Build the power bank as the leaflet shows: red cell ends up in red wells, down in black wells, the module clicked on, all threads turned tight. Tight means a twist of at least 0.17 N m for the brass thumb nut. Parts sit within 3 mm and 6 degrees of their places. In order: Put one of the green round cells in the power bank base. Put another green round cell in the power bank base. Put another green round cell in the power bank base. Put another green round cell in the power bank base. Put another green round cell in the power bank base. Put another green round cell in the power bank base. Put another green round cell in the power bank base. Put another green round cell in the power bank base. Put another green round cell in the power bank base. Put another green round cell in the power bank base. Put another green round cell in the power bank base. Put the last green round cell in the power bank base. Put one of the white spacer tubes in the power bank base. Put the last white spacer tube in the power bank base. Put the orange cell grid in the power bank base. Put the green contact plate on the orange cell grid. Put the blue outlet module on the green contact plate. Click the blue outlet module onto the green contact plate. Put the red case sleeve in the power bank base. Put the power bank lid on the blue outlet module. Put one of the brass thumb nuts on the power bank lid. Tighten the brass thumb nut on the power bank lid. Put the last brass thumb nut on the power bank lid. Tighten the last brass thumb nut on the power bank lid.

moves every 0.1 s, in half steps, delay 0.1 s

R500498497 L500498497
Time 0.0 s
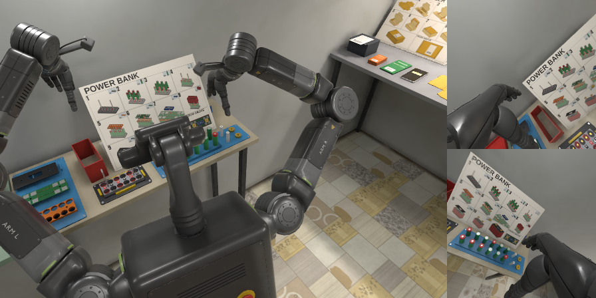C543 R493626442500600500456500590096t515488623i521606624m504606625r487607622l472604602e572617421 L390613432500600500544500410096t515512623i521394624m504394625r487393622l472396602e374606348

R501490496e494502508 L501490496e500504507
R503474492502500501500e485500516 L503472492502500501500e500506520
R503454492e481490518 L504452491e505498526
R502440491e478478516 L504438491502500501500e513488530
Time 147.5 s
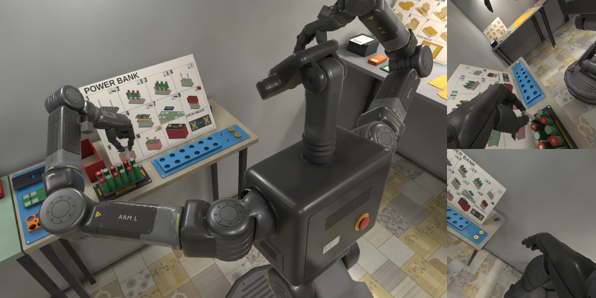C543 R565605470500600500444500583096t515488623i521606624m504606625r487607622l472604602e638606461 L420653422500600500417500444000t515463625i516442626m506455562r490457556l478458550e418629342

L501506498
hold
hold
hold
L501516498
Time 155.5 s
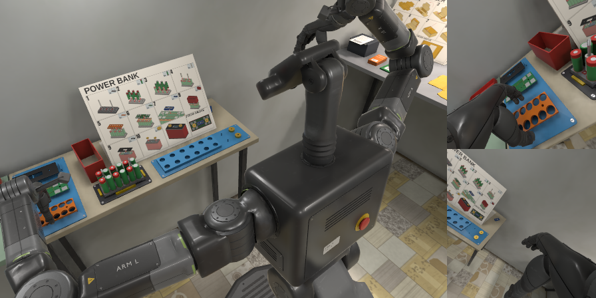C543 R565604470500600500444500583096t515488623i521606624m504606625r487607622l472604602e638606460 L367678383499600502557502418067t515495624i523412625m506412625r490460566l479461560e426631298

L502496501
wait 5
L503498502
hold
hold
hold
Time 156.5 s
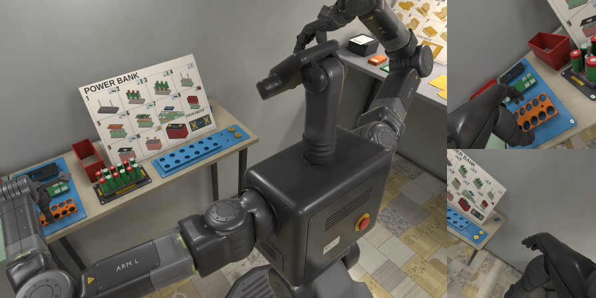C543 R565604470500600500444500583096t515488623i521606624m504606625r487607622l472604602e638606460 L367678383499600502557502418067t515495624i523412625m506412625r490460566l479461560e426631298

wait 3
L500500500
L500504500
L502508501502502501500
L502508501
L500508500
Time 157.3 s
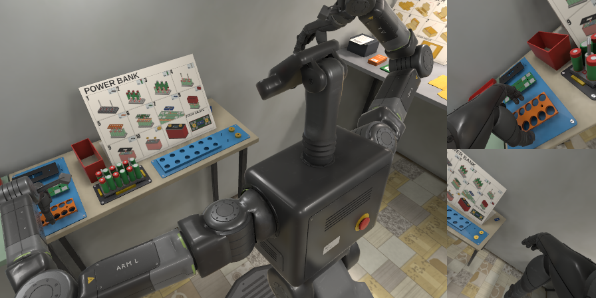C543 R564604470500600500444500583096t515488623i521606624m504606625r487607622l472604602e638606460 L367680383498600502556503417067t515495624i523412625m506412625r490460566l479461560e426631298

L500508500
L502508501
L503508500
L503508500
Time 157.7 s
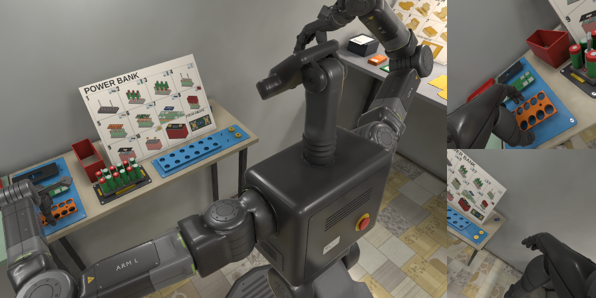C543 R564604470500600500444500583096t515488623i521606624m504606625r487607622l472604602e638606460 L367682383498600503556503417067t515495624i523412625m506412625r490460566l479461560e426632298

L501508498
L502506501
L502506501
L502508501
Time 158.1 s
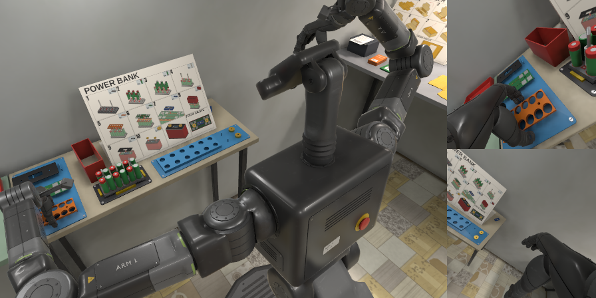C543 R565604470500600500444500583096t515488623i521606624m504606625r487607622l472604602e638606460 L367684383498600502556503417067t515495624i523412625m506412625r490460566l479461560e426632298

L501508498
L503498500
hold
L500498500
hold
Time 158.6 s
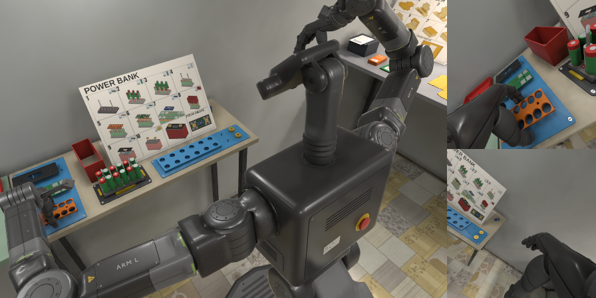C543 R565604470500600500444500583096t515488623i521606624m504606625r487607622l472604602e638606460 L367684383498600502556503417067t515495624i523412625m506412625r490460566l479461560e426632299

hold
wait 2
L503492500
L503490500t500497500i500503500m500503500
L503490500500500500500t500495500i500505500m500505500
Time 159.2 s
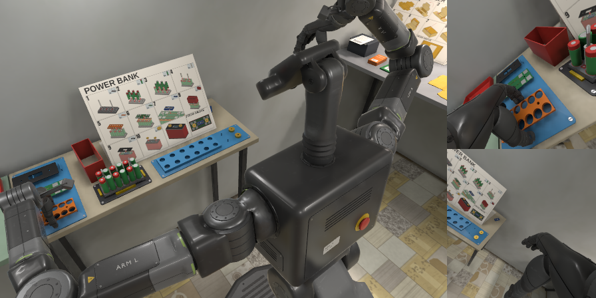C543 R564604470500600500444500583096t515488623i521606624m504606625r487607622l472604602e638606460 L367684383498600502556503417067t515494624i523413625m506413625r490460566l479461560e426632298

Lt500495500i500505500
Lt500495500i500505500m500505500
Lt500495500i500505500m500505500
Li500505500m500505500
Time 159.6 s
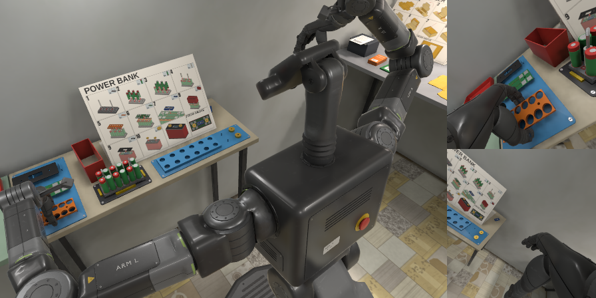C543 R565604470500600500444500583096t515488623i521606624m504606625r487607622l472604602e638606460 L367683383498600502556503417055t515489624i523419625m506419625r490460566l479461560e426632298

Lt500501500i500501500m500502500
Lt500496500i500501500r500500499l500500499
Lr500500497l500500498
Ll501500497
L500496500i500502500m500502500r500500497
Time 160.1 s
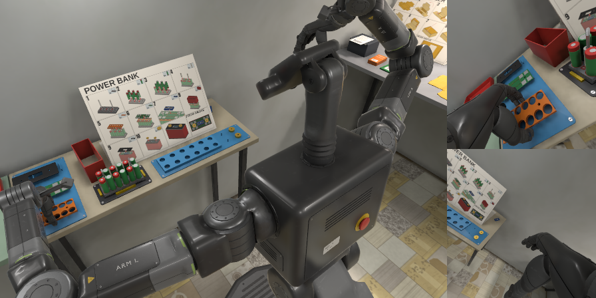C543 R565604470500600500444500583096t515488623i521606624m504606625r487607622l472604602e638606460 L367683383498600502556503417054t515488624i523420625m506420626r490460565l478461559e426632298

L500490500t500496500r500499498l500499498
L502482501
L503466500
L506452502
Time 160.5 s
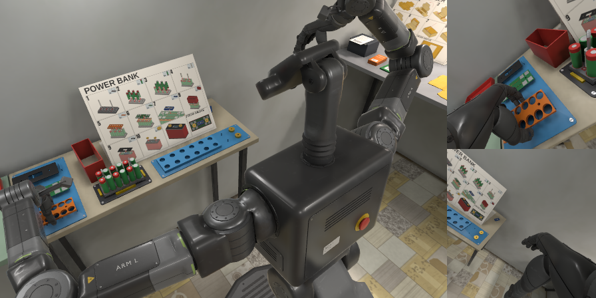C543 R564604470500600500444500583096t515488623i521606624m504606625r487607622l472604602e638606460 L367681383499600502556503417053t515488625i524420625m506420626r490459562l478460556e426632298

L526438519
L551432538
L569438552
L578446556
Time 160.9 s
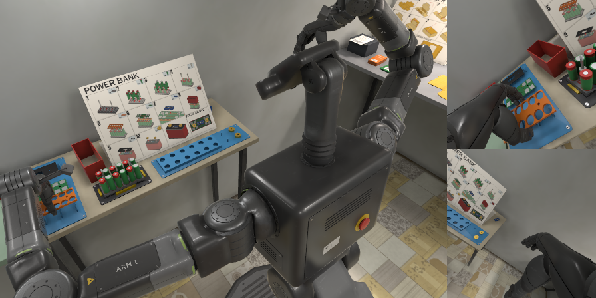C543 R564604470500600500444500583096t515488623i521606624m504606625r487607622l472604602e638606460 L373670388498600502556503417053t515488625i524420625m506420626r490459562l478460556e425631299

L581452559
L581456561
L583462563
L585472564500502500500
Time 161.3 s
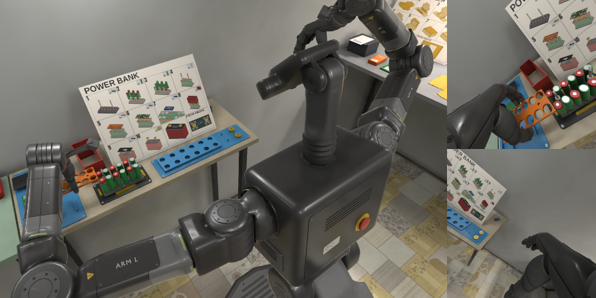C543 R565604470500600500444500583096t515488623i521606624m504606625r487607622l472604602e638606460 L389661400498600502556503417053t515488625i524420625m506420626r490459562l478460556e423630305

L586484565e484492548
L585494564
L572508554
L554518541
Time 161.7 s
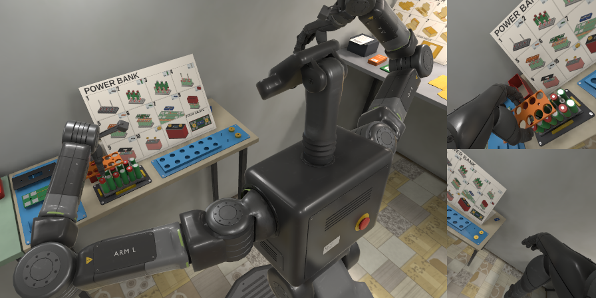C543 R565604470500600500444500583096t515488623i521606624m504606625r487607622l472604602e638606460 L406658412498600502555503417053t515488625i524420625m506420626r490459562l478460556e420630315

L530516520
hold
hold
hold
